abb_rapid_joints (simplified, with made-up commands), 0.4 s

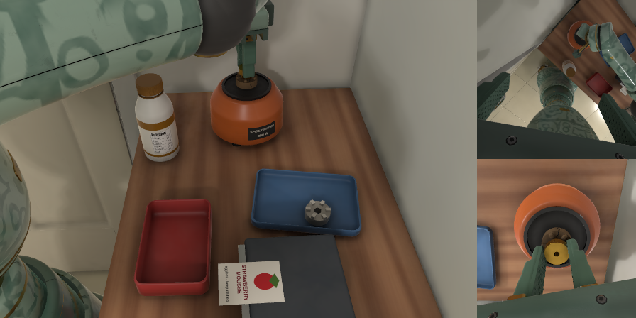R joints 94 -1 -94 54 -123 103 42, 565 8 944, 0 -1 -100, 32 95 -1, 27. L joints 156 -3 -147 30 -127 -162 93, 484 134 1421, 7 0 -100, 0 -100 0, 110. Torso joints 323. Camera 205 -538 1339, 38 61 -69, 84 -54 -1
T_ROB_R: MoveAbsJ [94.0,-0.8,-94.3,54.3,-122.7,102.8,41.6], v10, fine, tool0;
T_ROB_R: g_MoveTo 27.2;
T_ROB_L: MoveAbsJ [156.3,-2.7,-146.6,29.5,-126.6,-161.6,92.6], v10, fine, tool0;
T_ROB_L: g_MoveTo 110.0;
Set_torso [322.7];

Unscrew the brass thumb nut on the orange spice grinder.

T_ROB_R: MoveAbsJ [96.0,-1.1,-98.1,54.3,-117.9,100.1,-9.5], v40, fine, tool0;
T_ROB_R: g_MoveTo 21.7;
T_ROB_L: MoveAbsJ [156.2,-2.8,-146.8,29.0,-125.7,-162.5,93.3], v10, fine, tool0;
